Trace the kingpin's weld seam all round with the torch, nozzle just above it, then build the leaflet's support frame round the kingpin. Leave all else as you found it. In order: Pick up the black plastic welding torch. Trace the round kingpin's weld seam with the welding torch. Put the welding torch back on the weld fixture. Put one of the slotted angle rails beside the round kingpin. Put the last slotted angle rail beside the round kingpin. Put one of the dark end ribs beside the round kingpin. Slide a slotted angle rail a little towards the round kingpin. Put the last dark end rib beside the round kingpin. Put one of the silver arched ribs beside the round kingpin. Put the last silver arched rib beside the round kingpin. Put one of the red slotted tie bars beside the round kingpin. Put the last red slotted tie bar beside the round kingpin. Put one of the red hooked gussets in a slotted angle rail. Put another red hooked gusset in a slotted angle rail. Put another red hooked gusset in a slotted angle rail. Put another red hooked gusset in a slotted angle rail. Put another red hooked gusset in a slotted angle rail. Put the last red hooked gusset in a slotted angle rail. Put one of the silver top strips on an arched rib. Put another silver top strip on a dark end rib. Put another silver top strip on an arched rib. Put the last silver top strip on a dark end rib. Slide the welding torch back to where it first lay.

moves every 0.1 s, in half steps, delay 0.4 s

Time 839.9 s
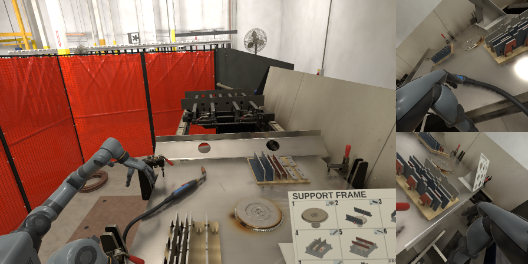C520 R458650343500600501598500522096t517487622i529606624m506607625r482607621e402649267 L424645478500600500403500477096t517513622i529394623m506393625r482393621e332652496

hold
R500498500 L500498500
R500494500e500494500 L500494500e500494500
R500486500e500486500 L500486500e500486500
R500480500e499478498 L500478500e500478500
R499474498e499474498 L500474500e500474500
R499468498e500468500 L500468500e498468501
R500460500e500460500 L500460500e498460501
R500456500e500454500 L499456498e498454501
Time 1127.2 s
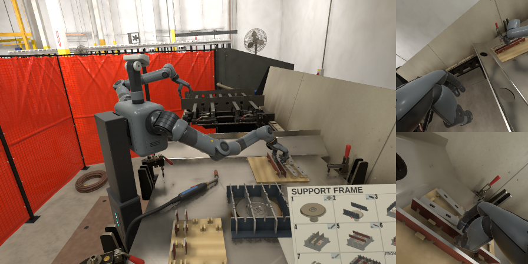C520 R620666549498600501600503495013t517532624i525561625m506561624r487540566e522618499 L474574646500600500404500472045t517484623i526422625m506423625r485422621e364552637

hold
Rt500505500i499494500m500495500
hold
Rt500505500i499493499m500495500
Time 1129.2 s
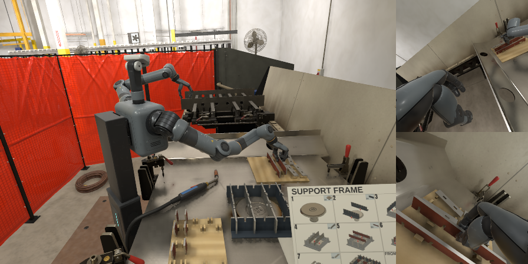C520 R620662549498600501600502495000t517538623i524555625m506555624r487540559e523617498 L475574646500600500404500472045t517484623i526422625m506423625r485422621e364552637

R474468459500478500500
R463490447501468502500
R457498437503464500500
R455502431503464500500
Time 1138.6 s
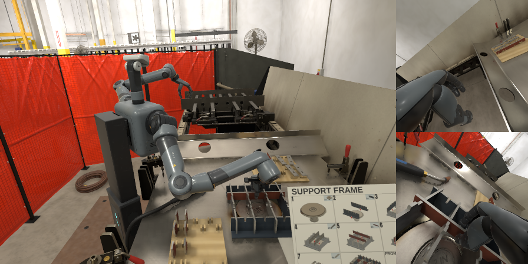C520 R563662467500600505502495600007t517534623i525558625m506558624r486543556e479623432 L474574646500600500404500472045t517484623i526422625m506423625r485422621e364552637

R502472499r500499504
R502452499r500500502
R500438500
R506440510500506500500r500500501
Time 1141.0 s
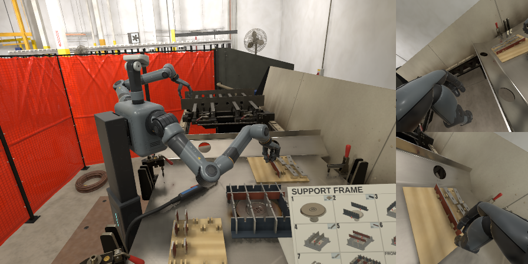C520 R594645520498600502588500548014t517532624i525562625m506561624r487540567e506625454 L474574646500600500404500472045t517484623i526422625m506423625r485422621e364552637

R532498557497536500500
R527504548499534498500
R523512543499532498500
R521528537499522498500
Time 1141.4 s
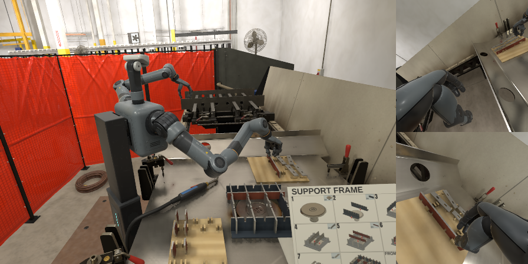C520 R603644535498600502598502521014t517532624i525562625m506561624r487540567e515624470 L474574646500600500404500472045t517484623i526422625m506423625r485422621e364552637

R517548530
R511556519
R505546509
R501528502
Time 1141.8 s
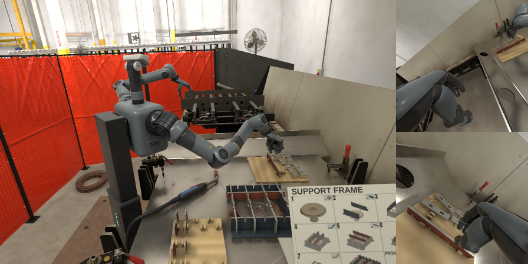C520 R609646545498600501600502497014t517532624i525562625m506561624r487540567e520621486 L474574646500600500404500472045t517484623i526422625m506423625r485422621e364552637

hold
hold
hold
R498502501
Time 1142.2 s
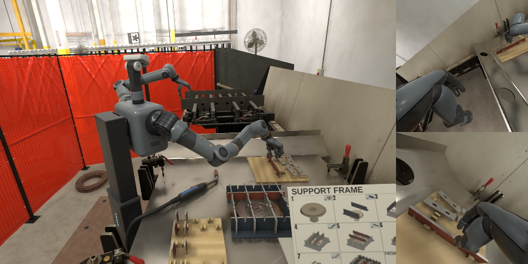C520 R611657548498600501600502495014t517532624i525562625m506561624r487540567e520622491 L475574647500600500404500472045t517484623i526422625m506423625r485422621e364552637

R498514504
R499528508
R500534506e498502504
R498534504e498502501
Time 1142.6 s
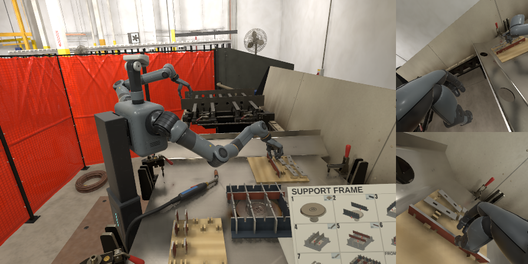C520 R611658548498600501600502495014t517532624i525562625m506561624r487540567e520622491 L474574646500600500404500472045t517484623i526422625m506423625r485422621e364552637

R498532501
R498528501
R500516500
R500506500
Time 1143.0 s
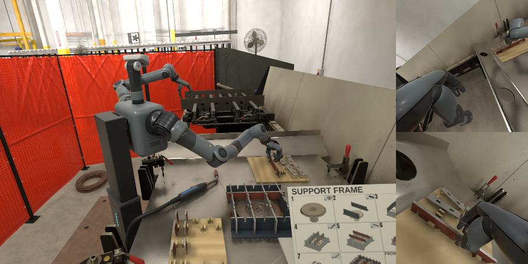C520 R610663550498600501600502495014t517532624i525562625m506561624r487540567e519623492 L474574646500600500404500472045t517484623i526422625m506423625r485422621e364552637

hold
hold
Rt500503500i500496499m500498500
Rt500505500i499494499m500496500
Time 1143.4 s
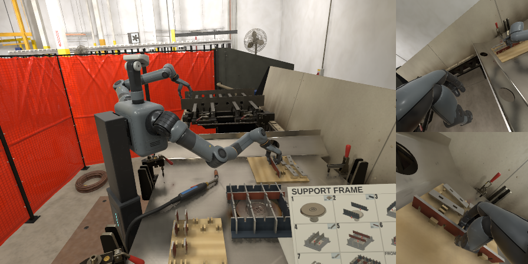C520 R610668550498600501600502495014t517532624i525562625m506561624r487540567e518624493 L474574646500600500404500472045t517484623i526422625m506423625r485422621e364552637

Rm500496500
Rt500505500i500499500m500495500
Rt500504500i500502500m500495500
Rt500501500i500501500m500499500
Rt501510496i500494498m500495497r500500499
Rt502521491i499489496m500490494r500500497
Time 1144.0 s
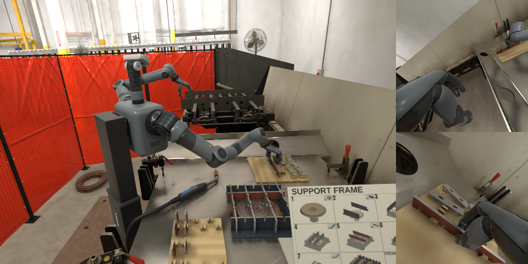C520 R610668550498600501600502495006t517535624i524557624m506558624r487540567e518624493 L474574646500600500404500472045t517484623i526422625m506423625r485422621e364552637

Rt504528487i499486495m500486492
Rt504526488r500500497
R500496500i499487495r500500497
R500482500r500500497
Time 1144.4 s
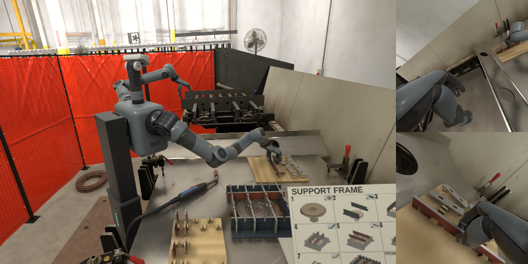C520 R610668550498600501600502495003t517537624i524557624m506557625r487540567e518624493 L474574646500600500404500472045t517484623i526422625m506423625r485422621e364552637

R499462498r500500497
R500438500
R499422498r500501497
R499414498
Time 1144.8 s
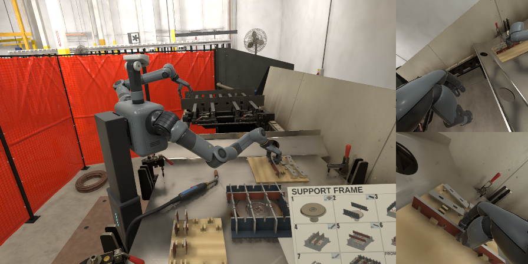C520 R610668550498600501600502495000t517539623i524556624m506556624r487540563e518624493 L474574646500600500404500472045t517484623i526422625m506423625r485422621e364552637

R496416495
R491432484498494501500i499486494r500501498
R484446466500486500500
R473470439500476500500e487512422
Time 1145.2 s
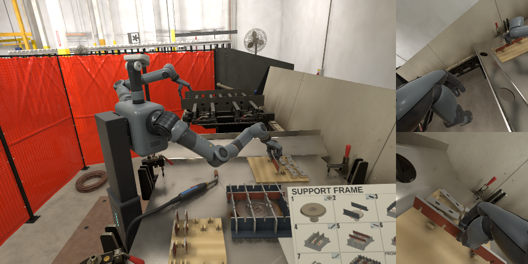C520 R611658550498600501600502495000t517539623i524556624m506556624r487541559e520622492 L475574646500600500404500472045t517484623i526422625m506423625r485422621e364552637

R462492417500468500500e472518398
R459500404503462500500
R456500401503462500500
R456502404502462499500
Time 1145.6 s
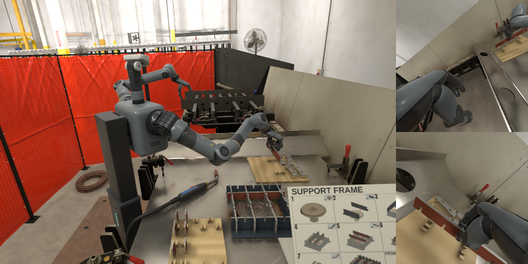C520 R609643547498600501600502500000t517539623i524556624m506556624r487542557e521620488 L475574647500600500404500472045t517484623i526422625m506423625r485422621e364552637

R457502405502462499500
R457500405503462500500
R457500405503462500500
R456502404502462499500
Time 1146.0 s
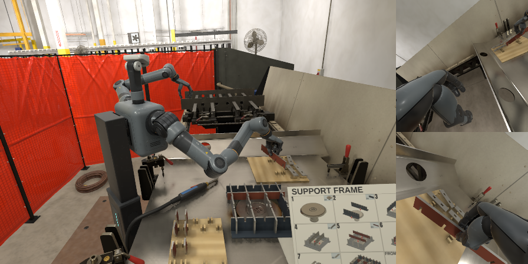C520 R601642528499600501597501525000t517539623i524556624m506556624r487542556e514624466 L475574646500600500404500472045t517484623i526422625m506423625r485422621e364552637

R457502403500462500500
R456500404500462500500
R456500404503462500500
R455502407503462500500
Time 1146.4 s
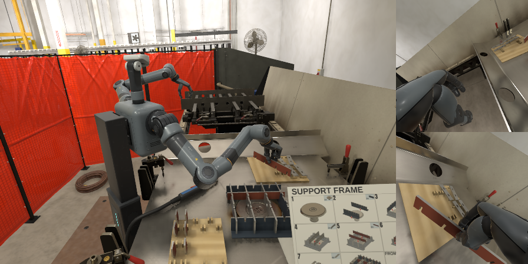C520 R592643508500600502586499552000t517539623i524556624m506556624r487542556e501624447 L475574647500600500404500472045t517484623i526422625m506423625r485422621e364552637

R456502404502462499500e458496475
R457502405502462499500
R456502404503462500500
R454502405503462500500
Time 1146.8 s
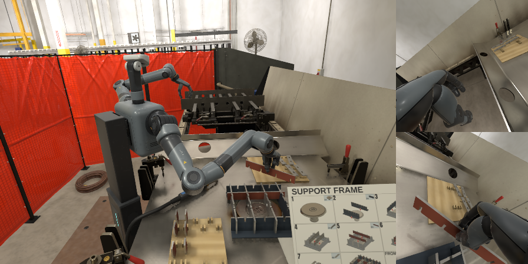C520 R583643488501600502568498574000t517539623i524556624m506556624r487542556e489621435 L475574646500600500404500472045t517484623i526422625m506423625r485422621e364552637

R454500405503462500500
R457500405500462500500
R458500410500464500500
R462502424503466500500
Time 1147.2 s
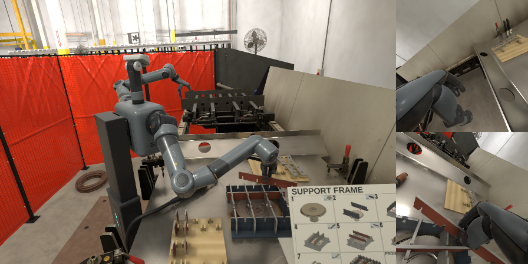C520 R574643468502600503544496590000t517539623i524556624m506556624r487542556e481620430 L475574646500600500404500472045t517484623i526422625m506423625r485422621e364552637

R472504442503472500500e500472484
R482514460500484500500e496468480
R487522475e491482486
R491514489
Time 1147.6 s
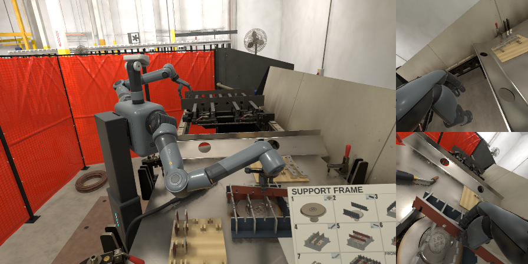C520 R565644449502600504518495598000t517539623i524556624m506556624r487542556e478616427 L475574646500600500404500472045t517484623i526422625m506423625r485422621e364552637

hold
R498498501498500501500
hold
R500496500
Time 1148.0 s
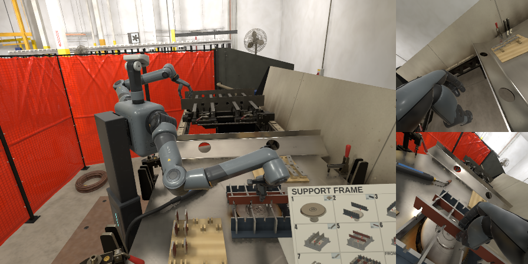C520 R561647440502600505504495600000t517539623i524556624m506556624r487542556e477612423 L475574646500600500404500472045t517484623i526422625m506423625r485422621e364552637

hold
R501498502496498501500
R503502503491496502500
R505504506488494505500
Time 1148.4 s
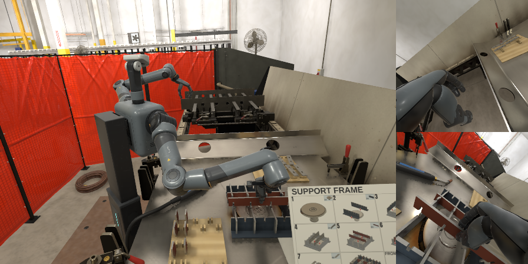C520 R561648439501600505504495600000t517539623i524556624m506556624r487542556e477612423 L475574646500600500404500472045t517484623i526422625m506423625r485422621e364552637

R508506506487494506500
R505508506
R501510504496498501500
R498512501
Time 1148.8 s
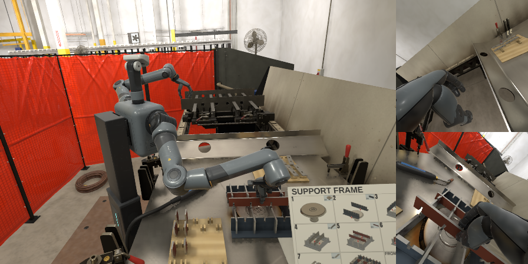C520 R561648439500600502503498600000t517539623i524556624m506556624r487542556e478611423 L475574646500600500404500472045t517484623i526422625m506423625r485422621e364552637

R498512501497500500500
R498506501
hold
R500496500
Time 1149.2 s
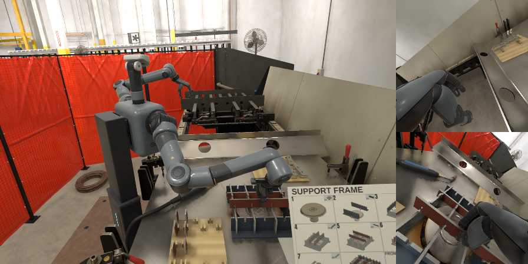C520 R562651440497600495500505600000t517539623i524556624m506556624r487542556e480610424 L475574646500600500404500472045t517484623i526422625m506423625r485422621e364552637

hold
hold
hold
hold
